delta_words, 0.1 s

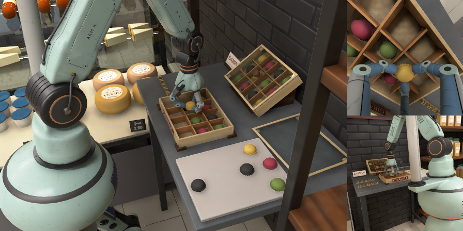R 13 707 955, 0 100 0, -52 0 86, 34, tips 0 -26 132, 21 12 132, -22 12 133. Base. Camera 732, -4 61 79, 100 7 0

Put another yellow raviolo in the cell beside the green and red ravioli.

R right 0 close 15t500502499i496499499m504497498 B500500500
